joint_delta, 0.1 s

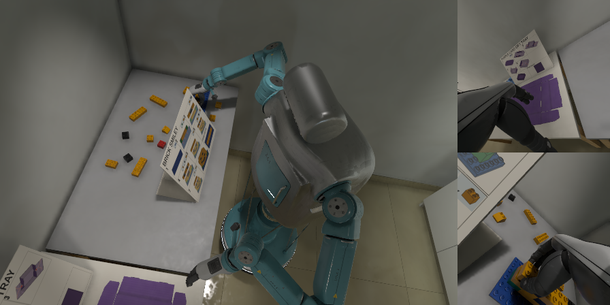R joints 111 129 -136 106 46 -27 36, 225 -610 70, 0 0 -100, 86 -51 0, 26, tips 15 23 124, 21 64 126, 4 65 125. L joints 50 52 -42 130 41 -93 55, 463 233 243, -1 0 -100, -100 0 1, 96, tips 15 12 123, 21 -106 124, 4 -106 125. Torso joints 314. Base. Camera 573 398 1232, -29 -48 -83, -92 37 11

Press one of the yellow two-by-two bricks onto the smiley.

R502500498499499500500485t501520494i499485495m500495498 B500500500
